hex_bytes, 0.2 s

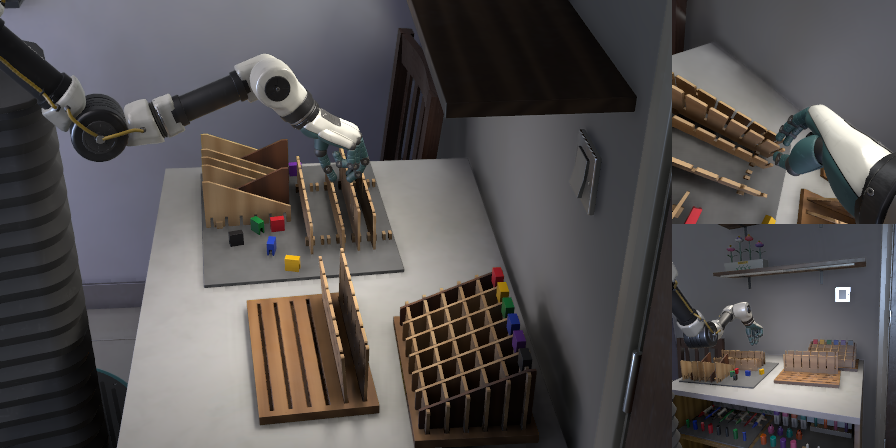R 0 916 1646, 5 100 0, 100 -5 8, 16, tips 14 32 124, 23 62 125, 6 62 125, -10 40 66, -21 39 60. Base. Camera 1067, -1 53 85, 100 1 0

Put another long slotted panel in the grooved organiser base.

8057FF7FE800800800D5D800800800800800800800800800800800800800800800921A357FD
